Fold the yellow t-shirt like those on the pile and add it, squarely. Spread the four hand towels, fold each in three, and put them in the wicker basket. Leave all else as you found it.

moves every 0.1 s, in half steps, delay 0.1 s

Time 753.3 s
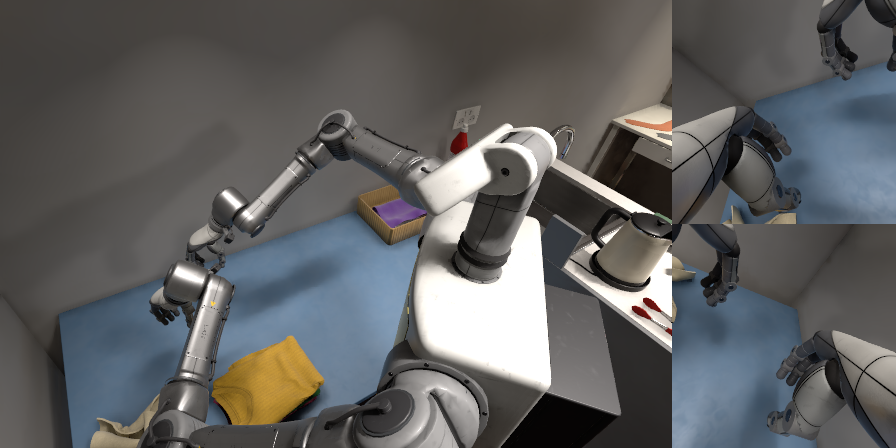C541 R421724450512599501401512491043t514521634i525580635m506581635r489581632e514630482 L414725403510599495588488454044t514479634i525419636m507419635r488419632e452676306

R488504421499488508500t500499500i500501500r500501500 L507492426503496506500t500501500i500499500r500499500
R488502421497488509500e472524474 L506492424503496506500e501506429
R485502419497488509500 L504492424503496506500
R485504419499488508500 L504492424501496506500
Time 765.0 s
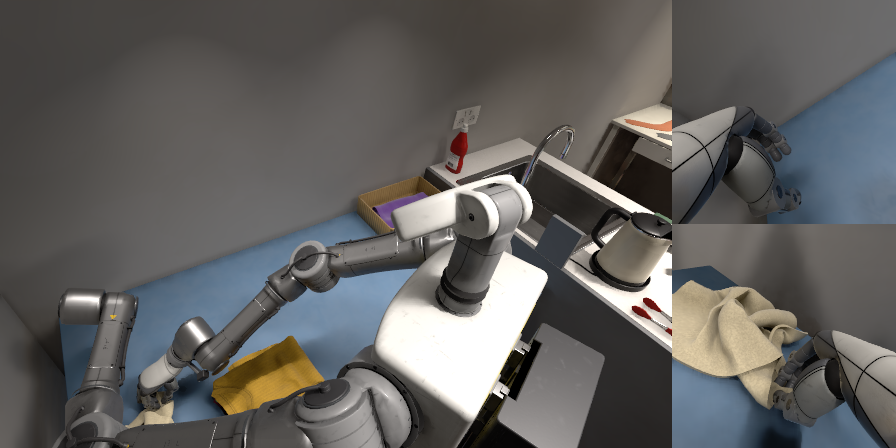C541 R402769372493600496411492454002t518546630i524564634m507564634r489562632e501681415 L366732404500600500559500419045t514480634i525419636m507419635r488418632e422674306

R508502499500500502500t501515494i499488496
Rt501515494i499487496r500499500
Rt501516494
Rt501516493i498487495r500498500
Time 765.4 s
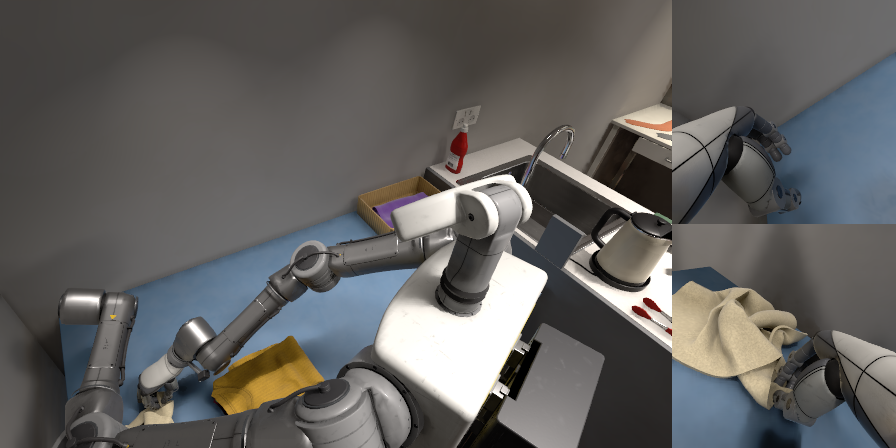C541 R402769372492600496412491454001t518546631i525564635m506564634r489561632e502682415 L366732404500600500559500419045t514480634i525419636m507419635r488418632e422674306

Rt501516493i498486495m500493498
R506502499t501517493
Rt501517493
Rt501517493
Rt501517493r500499500
Rt501517492m500493497
R508494501t501517492
R509478503502502498500t501518492
R507462509501502496500t501517492
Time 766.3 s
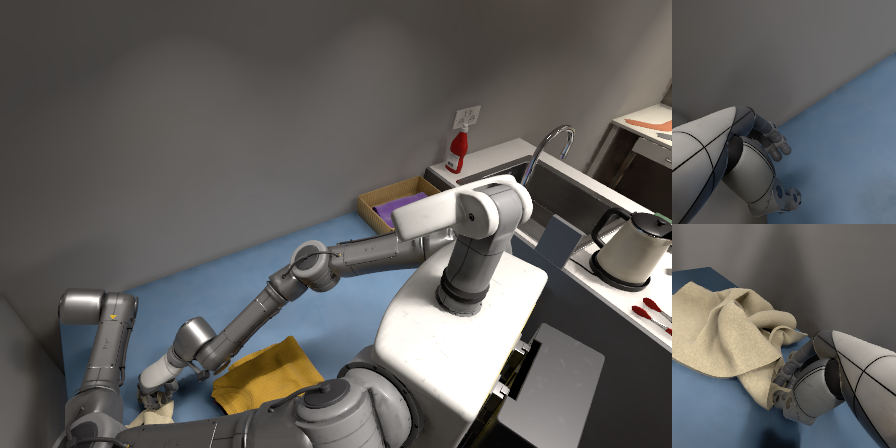C541 R402769372492600496412491454001t518546631i525564635m506563635r489559632e502682416 L366732404500600500559500419045t514480634i525419636m507419635r488418632e422674306

R506454515501500496500t501518492i498485494m500493497
R508454525501500496500t501518492r500499499
R508456535501500496500t501518492
R507464545t501518492
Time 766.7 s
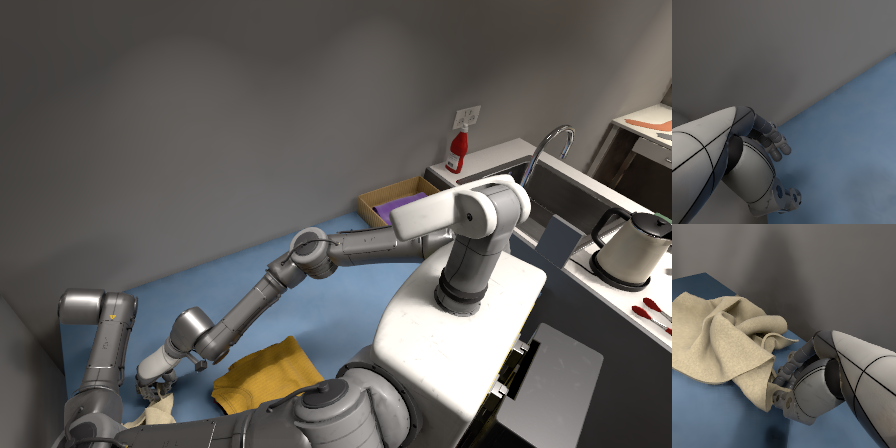C541 R402760376495600497411494455001t518546631i526564635m507563634r489559631e501674425 L366732404500600500559500419045t514480634i525419636m507419635r488418632e422674306

R504470550502500498500t501518492
R504476554502500498500t501518492
R506482554501500496500t501518492
R508490553501500496500t501518492e496476515
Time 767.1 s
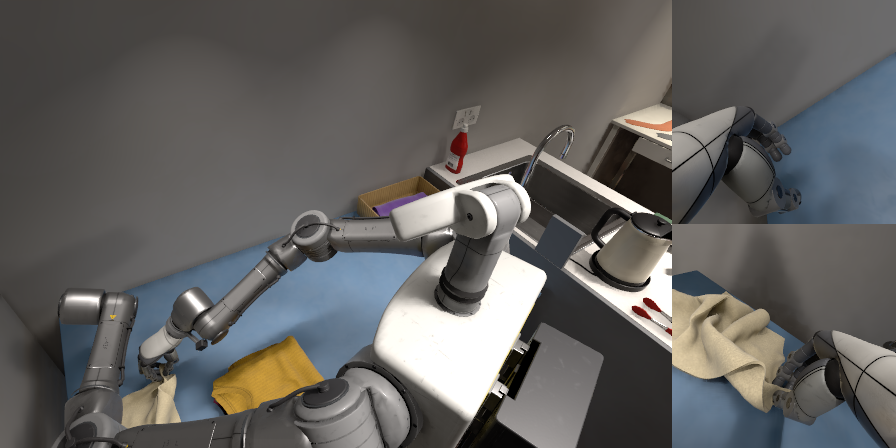C541 R402755385496600498411496455001t518546631i526564635m507563634r489559631e501670431 L366732404500600500559500419045t514480634i525419636m507419635r488418632e422674306

R508492551t501518492e498480512
R506494554502500498500t501518492
R509494555502500498500t501518492
R509496555502500498500t501518492
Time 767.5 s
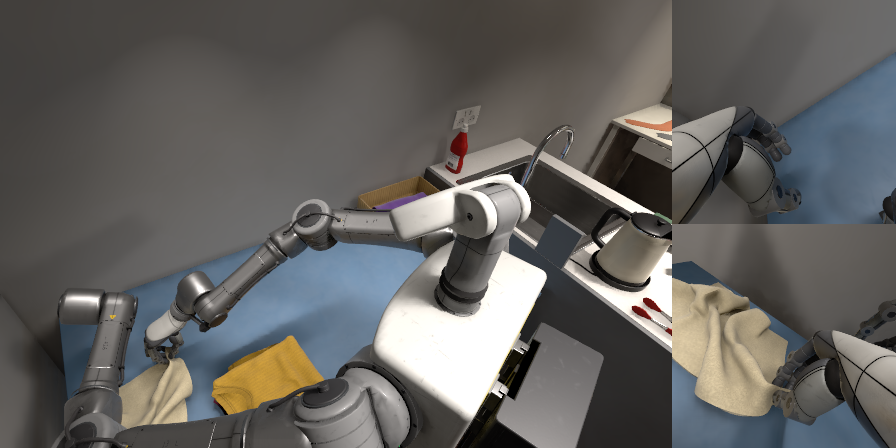C541 R403754397499600499411498455001t518546631i526564635m507563634r489559631e501665435 L366732404500600500559500419045t514480634i525419636m507419635r488418632e422674306

R509496555502500498500t501518492
R508496553502500498500t501518492
R509496555t501518492
R508496553t501518492
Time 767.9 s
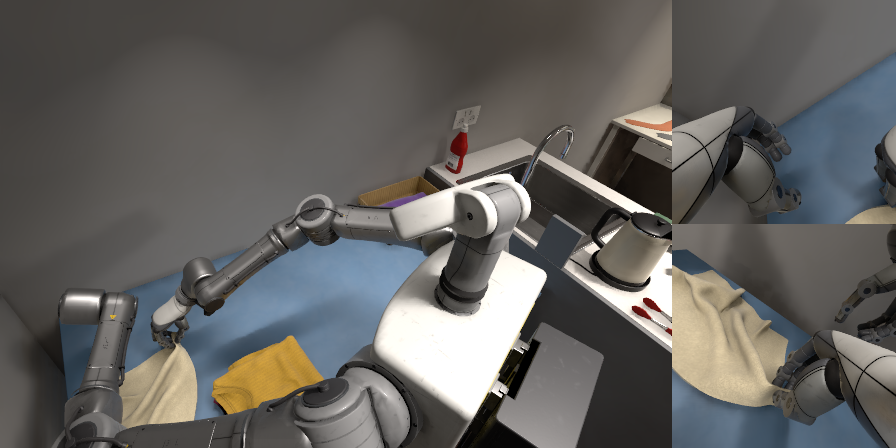C541 R403754409500600500411500455001t518546631i526563635m507563634r489559631e503665439 L366732404500600500559500419045t514480634i525419636m507419635r488418632e422674306

R508498553t501518492
R509500555t501518492
R509502555t501518492
R508504553t501518492
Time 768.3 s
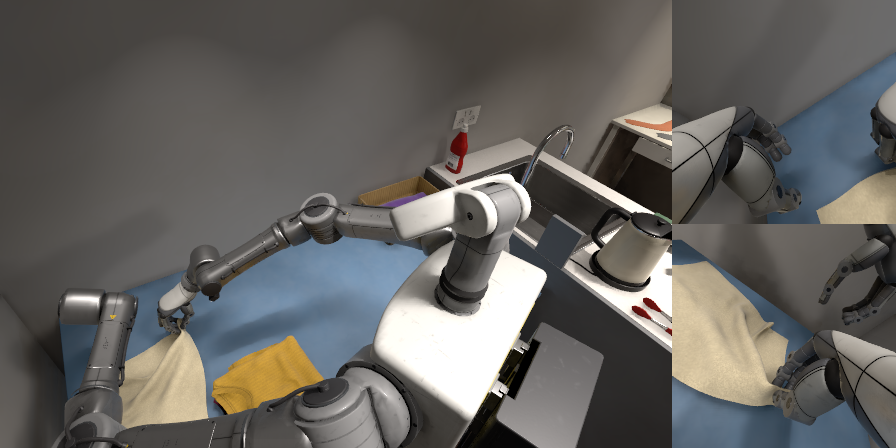C541 R404754420500600500411500455001t518546631i526563635m507563634r489559631e506667442 L366732404500600500559500419045t514480634i525419636m507419635r488418632e422674306

R508504553t501518492
R507504547t501518492
R510502535t501518492
R507500521t501518492
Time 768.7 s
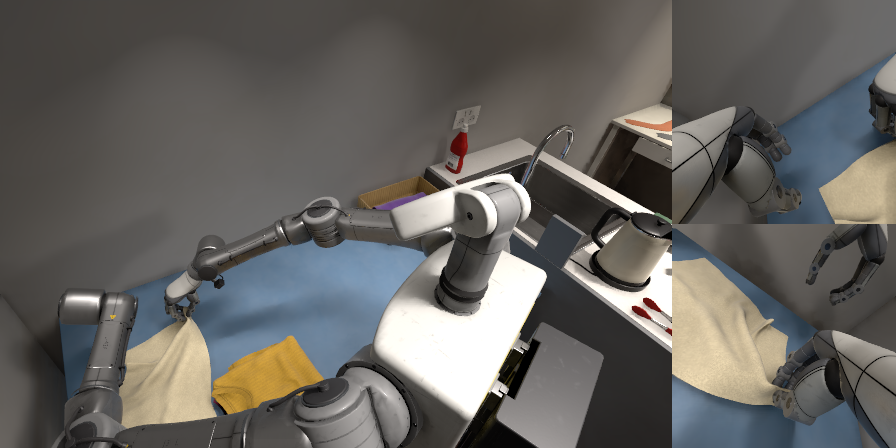C541 R404756432500600500411500455001t518546631i526563635m507562634r489559631e507670442 L366732404500600500559500419045t514480634i525419636m507419635r488418632e422674306

Rt501518492
Rt501518492
R508494499t501518492
Rt501518492
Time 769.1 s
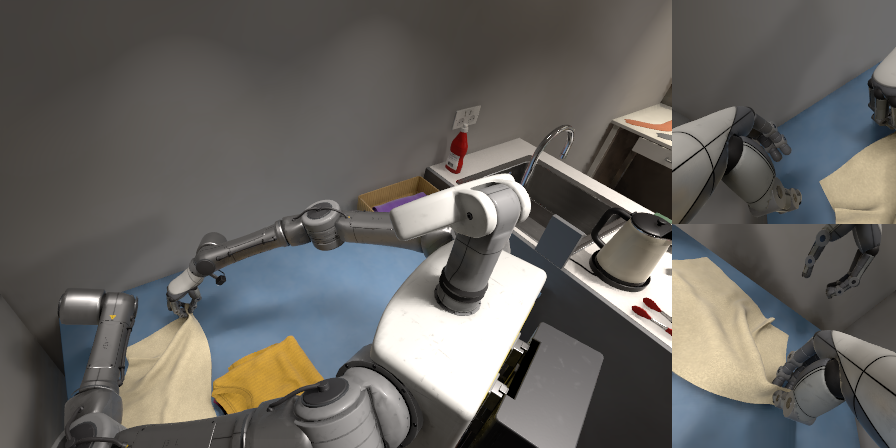C541 R404756435500600500411500455001t518546631i526563635m507562634r489559631e507671441 L366732404500600500559500419045t514480634i525419636m507419635r488418632e422674306

Rt501518492
Rt501518492
Rt501518492 L506504501
Rt501518492 L508516501502498502500
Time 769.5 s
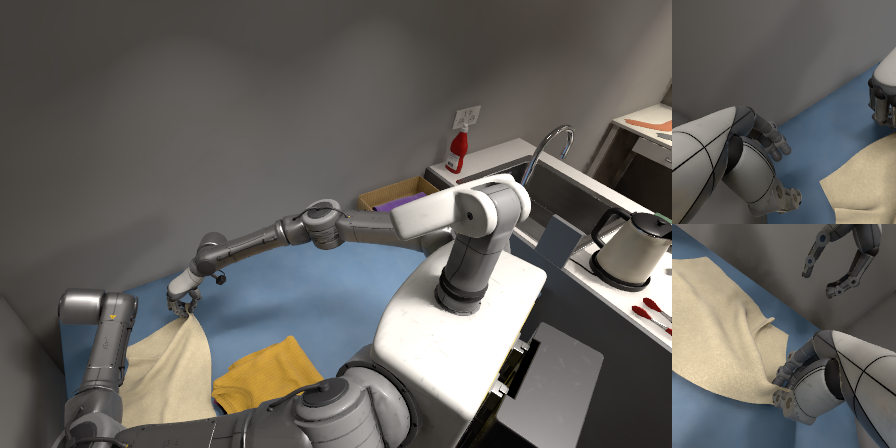C541 R405756435500600500411500455001t518546631i526563635m507562634r489559631e507671442 L366732404500600500559500419045t514480634i525419636m507419635r488418632e422674306

Rt501518492 L512532502502496502500
Rt501518492 L517542505502496502500
Rt501518492 L519550505500494502500
Rt501518492 L519554505500494502500
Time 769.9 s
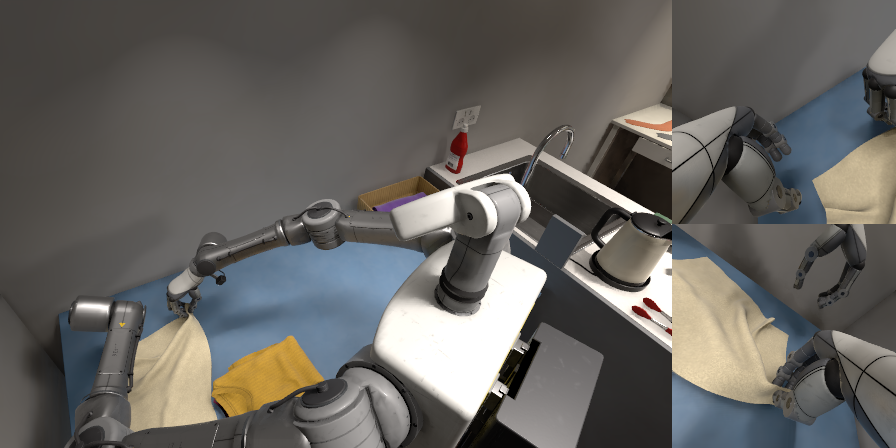C541 R405756435500600500411500455001t518546631i526563635m507562634r489559631e507671442 L368740405499600501561501421045t514480634i525419636m507419635r488418632e424678306

Rt501518492 L519554505502494502500
Rt501518492 L519552505502496502500t500499500i500501500r500501500
Rt501518492 L517544503502496502500
Rt501518492 L515534504
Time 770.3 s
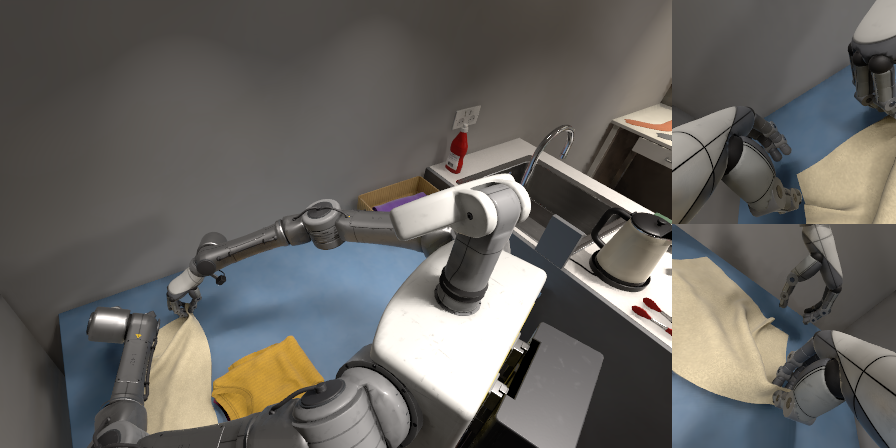C541 R405756435500600500411500455001t518546631i526563635m507562634r489559631e507671442 L371753406499600502564503423044t514479634i525419636m507419635r488419632e429688308

Rt501518492 L511518502500498502500
Rt501518492 L506508499
Rt501518492 L504500499
Rt501518492
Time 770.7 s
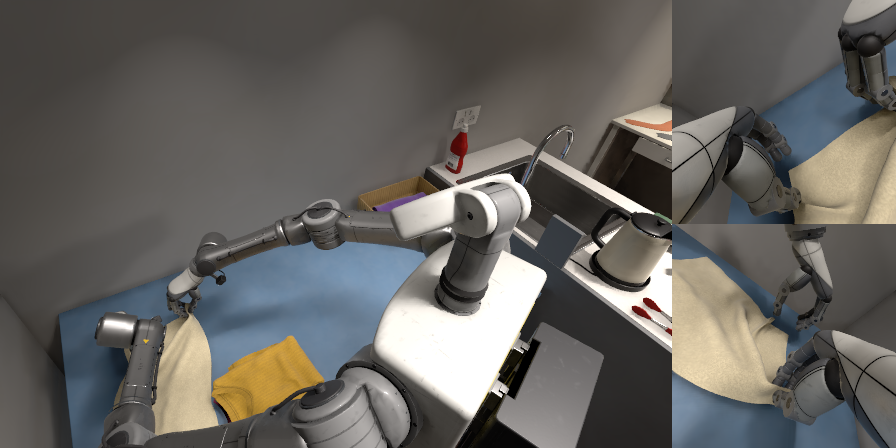C541 R405756435500600500411500455001t518546631i526563635m507562634r489559631e507671442 L372756407498600502565503424044t514479634i525419636m507419635r488419632e430690308

Rt501518492
Rt501518492
Rt501518492
Rt501518492 L502496502
Rt501518492
Rt501518492
Rt501518492
Rt501518492
Rt501518492 L502498500
Rt501518492 L502506500500502502500
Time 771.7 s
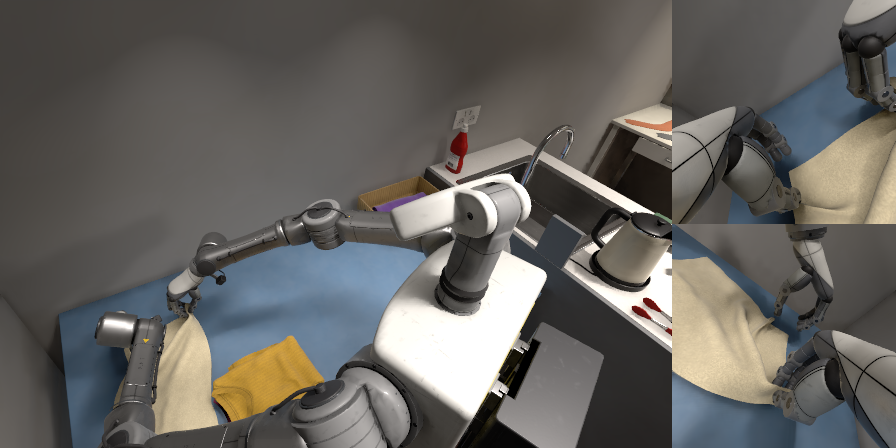C541 R405756435500600500411500455001t518546631i526563635m507562634r489559631e507671442 L372756407498600502565503424044t514479634i525419636m507419635r488419632e430690309

Rt501518492 L502514502502504502500
Rt501518492 L500526502502506500500
Rt501518492 L498534502500506500500
Rt501518492 L500536502
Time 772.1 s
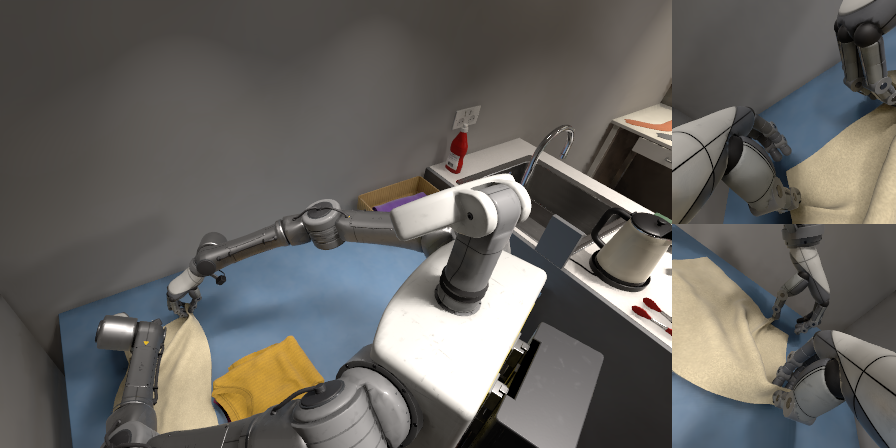C541 R405756435500600500411500455001t518546631i526563635m507562634r489559631e507671442 L372759407498600503563504422044t514479634i525419636m507419635r488419632e431691310

Rt501518492 L504536501
Rt501518492 L504528499
Rt501518492 L504518499
Rt501518492 L504508499
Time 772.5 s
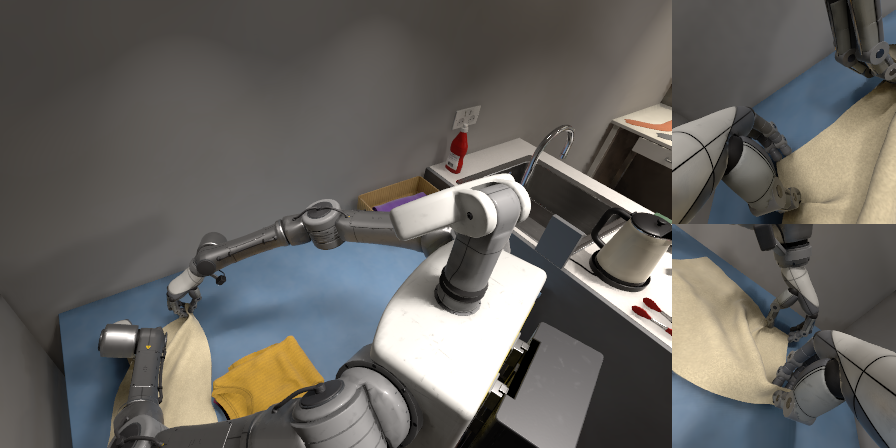C541 R405756435500600500411500455001t518546631i526563635m507562634r489559631e507671442 L371767408498600503561504421044t514479634i525419636m507419635r488419632e433694313

Rt501518492
Rt501518492
R506496499t501518492
Rt501518492 Lt500501500
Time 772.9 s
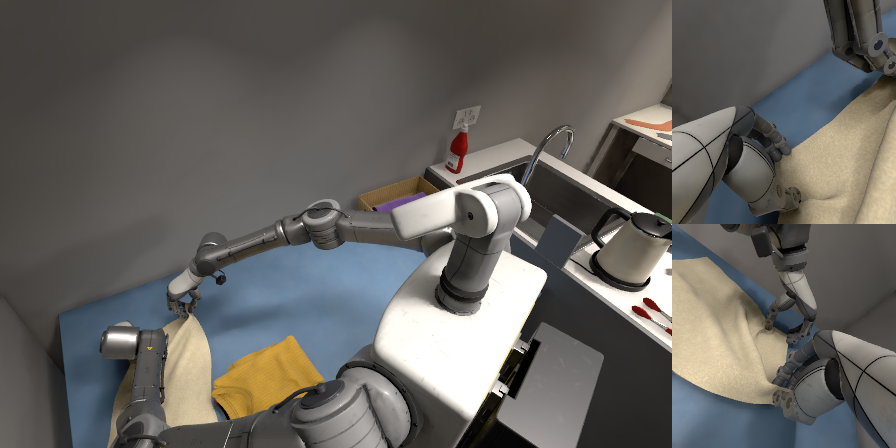C541 R405756435500600500411500455001t518546631i526563635m507562634r489559631e507671442 L371768407498600503562504421043t514479634i525419636m507419635r488419632e434694314

Rt501518492
Rt501518492
Rt501518492 L504500499
Rt501518492 L504502499
Rt501518492 L504502499
Rt501518492 L504502499
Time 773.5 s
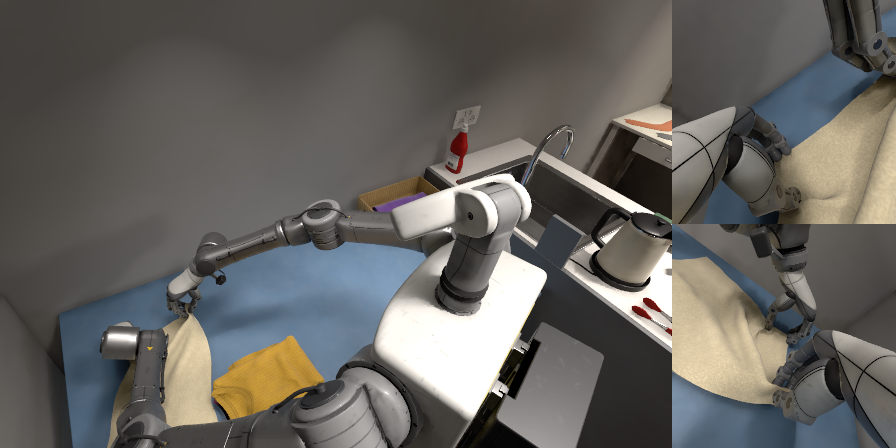C541 R405756435500600500411500455001t518546631i526563635m507562634r489559631e507671441 L371769407498600503562504421043t514479634i525419636m507419635r488419632e434694314

Rt501518492
Rt501518492 L502504500t500499500i500502500m500502500r500502500
Rt501518492 L504504499t500496500i500503500m500501500r500505500
Rt501518492 Lt501486498i499508499m500504499r500506500
Rt501518492 L504504497502500502500t502477494i499513497m499506498r500505500
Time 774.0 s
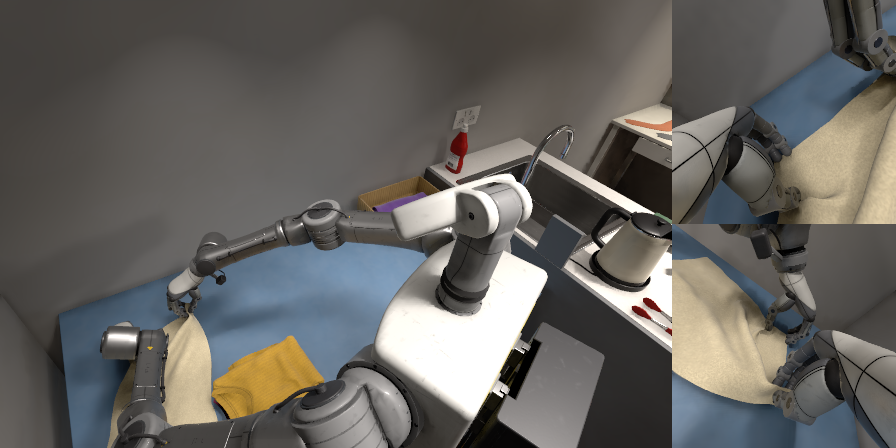C541 R405756435500600500411500455001t518546631i526563635m507562634r489559631e507671441 L371769407498600503562504421040t514477634i525422636m507420635r488422632e434694314

Rt501518492 Lt502473492i499515496m499509498r500504500
Rt501518492 L504500499t501480494i499512497m500508499r500504500
Rt501518492 L504498499t500489497i500508498m500506499r500504500
Rt501518492 L506500499t499493499i500506499m500505500r500505500
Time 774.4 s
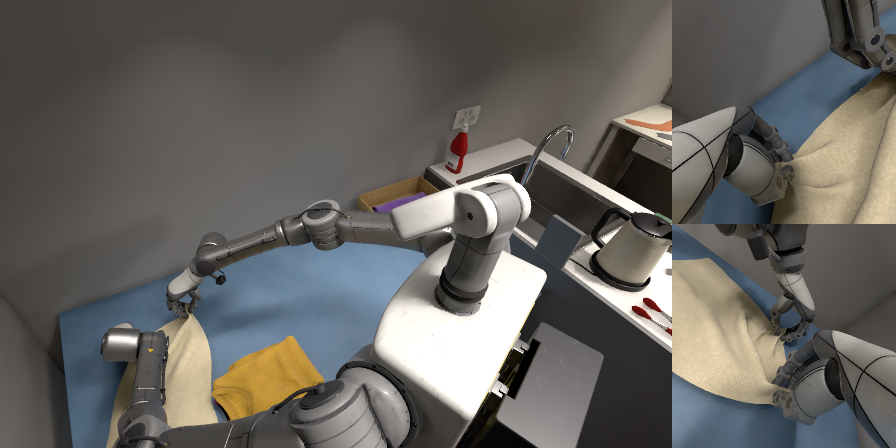C541 R404756435501600500411501455001t518546631i526563635m507562634r489559631e507671441 L371769407497600504561505421005t518453628i524435633m506429633r488428632e434695314

Rt501518492 L506502497t499493498i500508498m500505499r500505500
Rt501518492 L504502497500500502500t499493498i499508498m500505500r500504500
Rt501518492 L504504497t499492497i499509498m500505499r500504500
Rt501518492 Lt500491496i499510497m500505499
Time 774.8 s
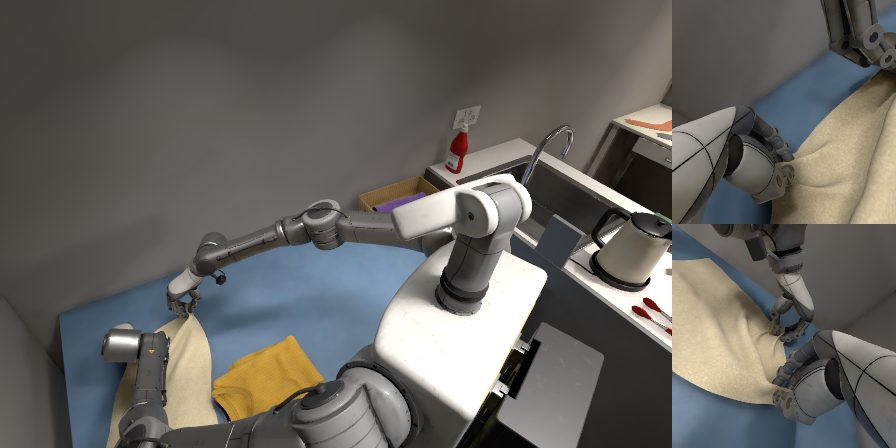C541 R405756435500600500411500455001t518546631i526563635m507562634r489559631e507671441 L371770407496600504561506421003t518453629i524435633m506432634r489433632e434695313

Rt501518492 L504504497500500500500t500490496i499511497m500505499r500503500
Rt501518492 Lt500489496m500506499
Rt501518492 L506506497500500500500t500488496i499511497r500502500
Rt501518492 L506506497t500488495i498512496m500506498
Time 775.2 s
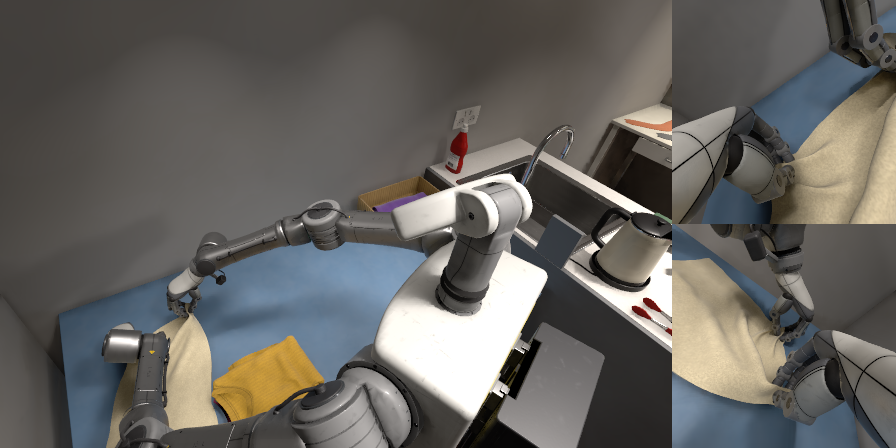C541 R405756435500600500411500455001t518546631i526563635m507562634r489559631e507671441 L371770407496600505561506421002t518453630i524436634m507434634r489436632e435696313

Rt501518492 L506506497500500500500t500487495i498513496m500507498r500502500
Rt501518492 L506504497t500487495
Rt501518492 L506504497500500500500t500487494
Rt501518492 L506506497t501486494i499514495m499507498r500502500
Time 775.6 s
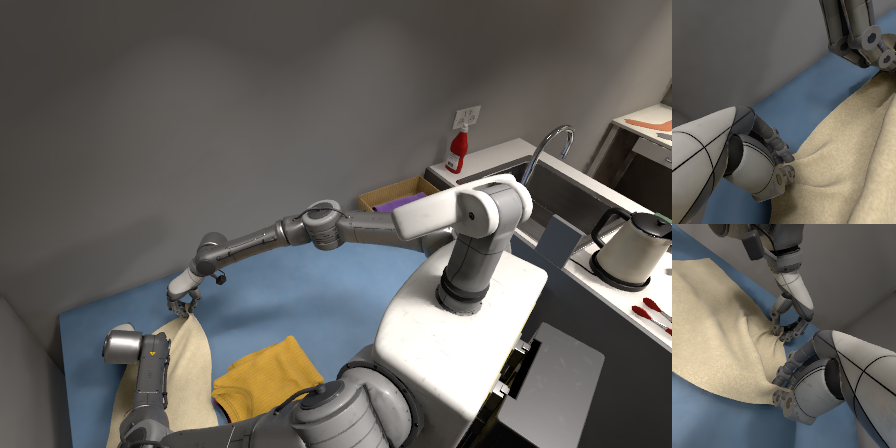C541 R405756435500600500411500455001t518546631i526563635m507562634r489559631e507671441 L372769407495600506561507421002t518453630i524436635m507434634r489438632e435696312

Rt501518492 Lt501485494
Rt501518492 Lt501485494
Rt501518492 Lt501485494m500507497
Rt501518492 L504504497t501485494i498515495m500508497
Rt501518492 Lt501485493
Rt501518492 Lt501485493r500501500
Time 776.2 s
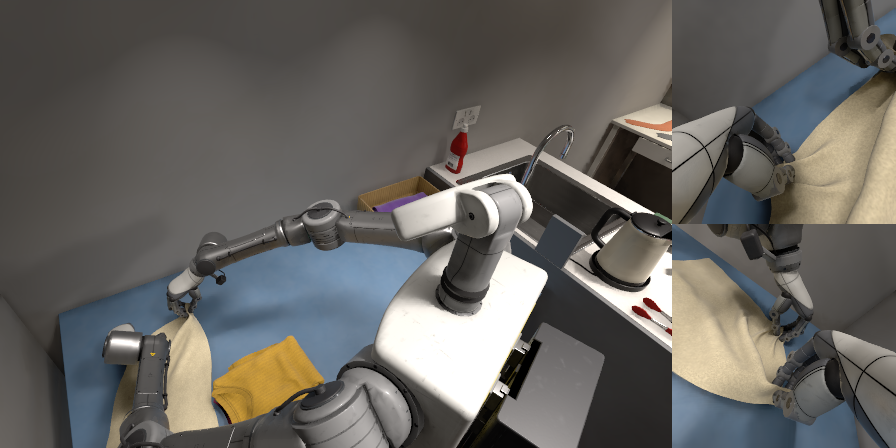C541 R405756435500600500411500455001t518546631i526563635m507562634r489559631e507671441 L372769407495600506561508421001t518453631i525436635m506435635r489441632e435696312

Rt501518492 Lt501484493
Rt501518492 Lt501484493i498515494
Rt501518492 Lt501484493m500508497
R506494499t501518492 Lt501484493
R506486499t501518492e493486491 L506494497t501484493e502492510
R506470499t501518492e492470489 L506478499t501484493e502474510
R506452499t501518492e495460493 L504458499t501484493m499508497e500458510
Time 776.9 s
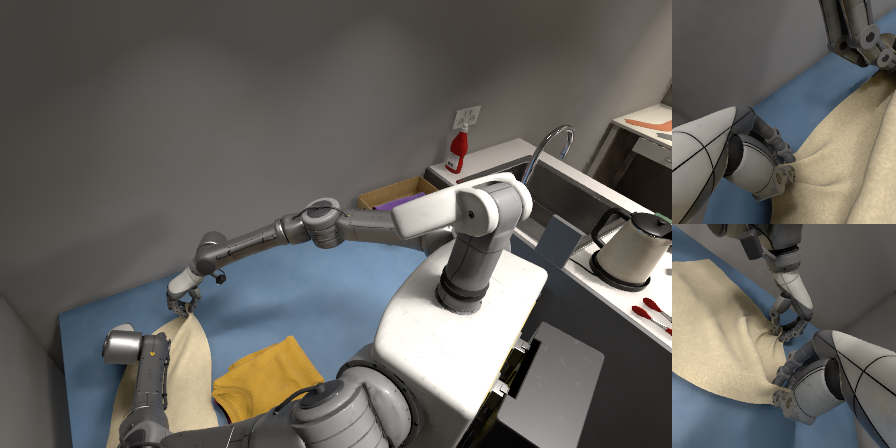C541 R405755435501600500411501455001t518546631i526563635m507562634r489559631e506669441 L372769407496600506561507421001t518453631i525436635m507436635r489441632e435696312

R508442499t501518492e500456498 L504444499t501483493i497516494r500501500e497452509
R510442498t501518492e498456498 L504442499t501483493e497452507
R508448497t501518492e497460492 L504450499t501483493e500454510
R508458497t501518492e494466485 L502458500t501483493m500508497e502458512
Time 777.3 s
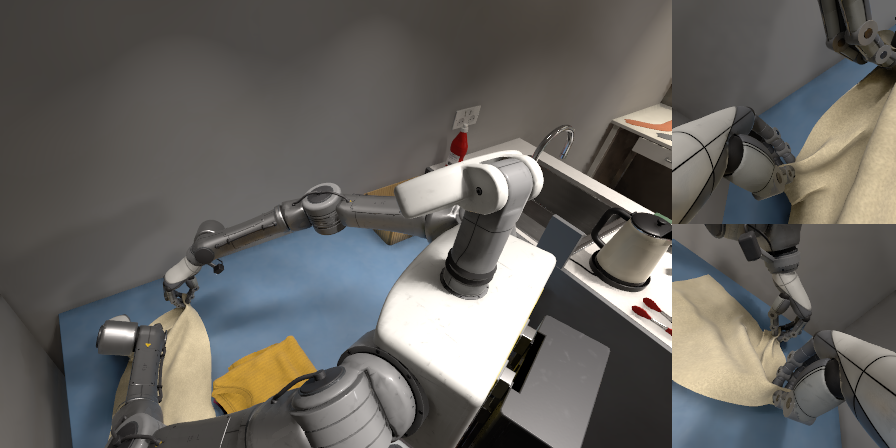C541 R405744435500600500411500455001t518546631i526563635m507562634r489559631e507659443 L372758407495600506561507421000t518453631i525436636m506436635r489442632e435687311

R506470499t501518492e492474475 L502470500t501483493e505462517
R506484499t501518492 Lt501483493e504478515
Rt501518492 Lt501483492r500501500
R508496499t501518492 Lt501482492i497518493m500508496
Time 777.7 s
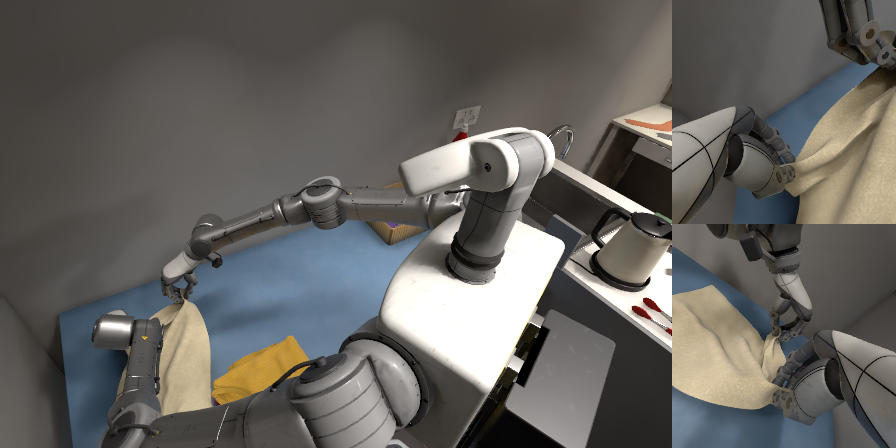C541 R405739435501600500411501455001t518546631i526563635m507562634r489559631e506653441 L372754406496600505561507421000t518452632i525436636m506436636r489442632e435680312

Rt501518492 L504494501t501482492
Rt501518492 Lt501482492
Rt501518492 Lt501482492
R506490499t501518492 L504488497t501482492
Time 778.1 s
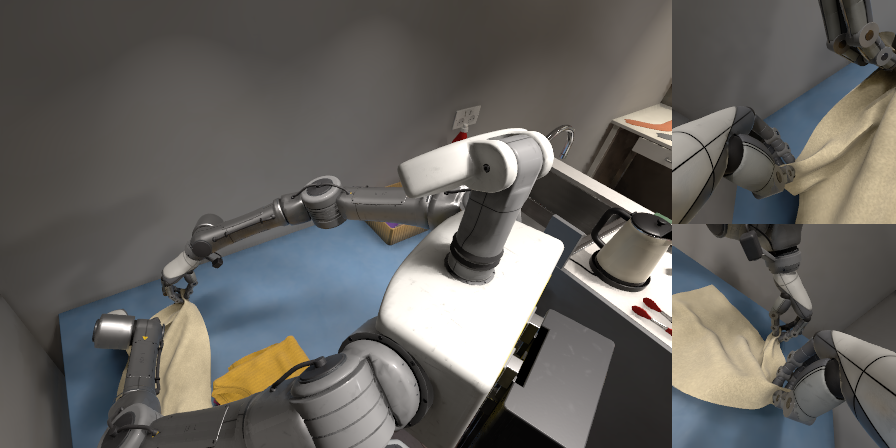C541 R405739435500600500411500455001t518546631i526563635m507562634r489559631e506653442 L372753407496600505561507421000t518453632i524436636m507436635r489443632e435680312

R506484499t501518492 L502468498t501482492
R504474501t501518492 L502448498498498500500t501482492
R504464501t501518492 L502430498498498498500t501482492
R504456501t501518492 L502418498497496496500t501482492
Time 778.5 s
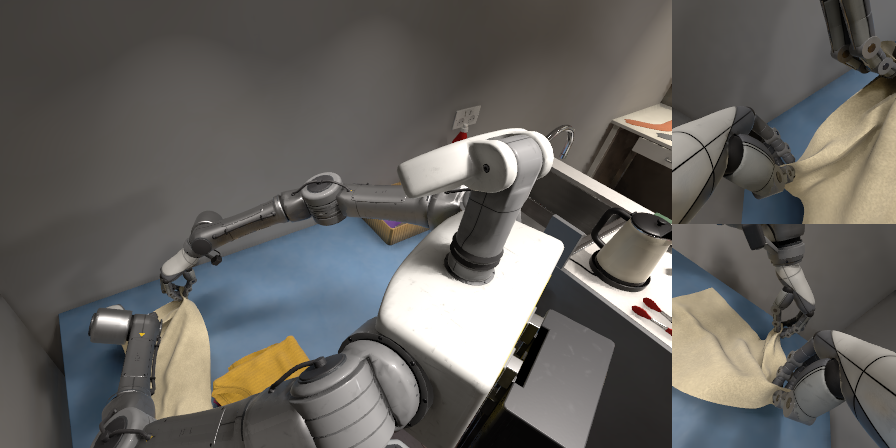C541 R404735435500600500411501455001t518546631i526563635m507562634r489559631e507650444 L372744406496600505562506422000t518453632i524436636m507436635r489443632e433677308

R502450502t501518492 L500414498t501482492
R500446500t501518492 L499416496498496498500t501482492e474458492
R500444502t501518492 L499418494498494498500t501482492e477458494
R500440500500498500500t501518492 L499418494498494498500t501482492e479460495
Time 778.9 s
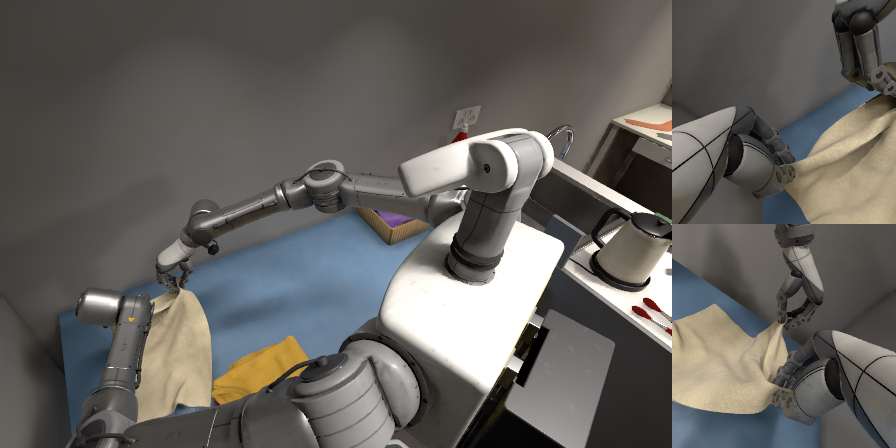C541 R403726436500600500411500455001t518546631i526563635m507562634r489559631e507645448 L371729405497600503564505424000t518453632i524436636m507437635r489443632e429671305

R502436498t501518492 L501418492500494498500t501482492
R499430496t501518492e495460505 L504418487500492500500t501482492
R499426496t501518492e497458505 L507418483500492500500t501482492
R497422494t501518492e496460501 L507420479500490500500t501482492
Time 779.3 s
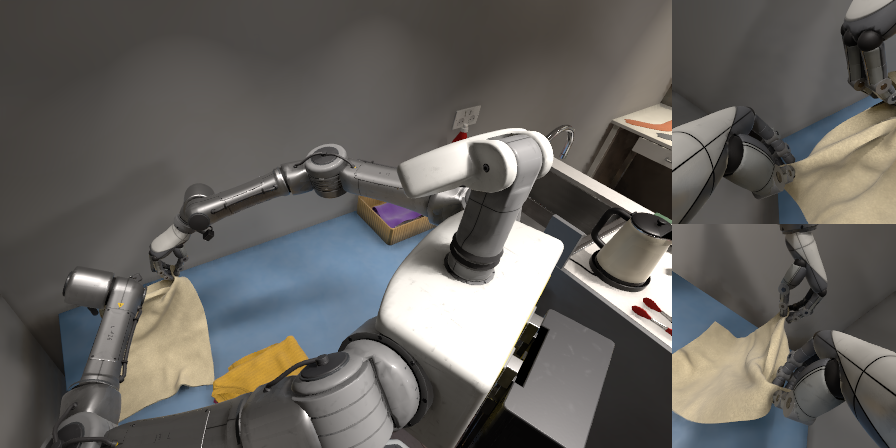C541 R402713435500600501411500454001t518546631i526563635m507562634r489559631e508637451 L371712403497600503568504427000t518453632i524436636m507437635r489443632e425663301

R497420494t501518492e496460499 L509420478500488500500t501482492
R495418497t501518492e493458495 L509420478498488498500t501482492
R497420494498500500500t501518492 L509420480498488498500t501482492
R495420497t501518492 L509420480500488500500t501482492
